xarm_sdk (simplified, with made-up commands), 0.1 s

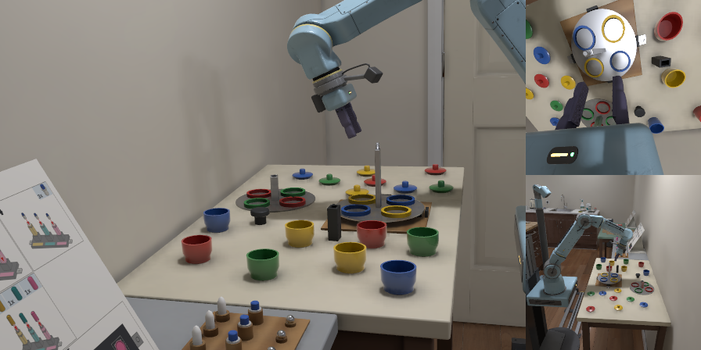R 505 152 1046, -38 1 -93, 4 100 0, 38. Base. Camera 270 1438 1287, 30 -92 -24, -95 -30 -6
arm.set_servo_cartesian([505.3, 152.2, 1045.9, -179.8, -22.1, 177.5])
arm.set_gripper_position(449)
base.move(0.0, 0.0, 0.0)

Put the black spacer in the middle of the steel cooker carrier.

arm.set_servo_cartesian([514.2, 196.9, 1018.5, -180.2, -25.9, 177.2])
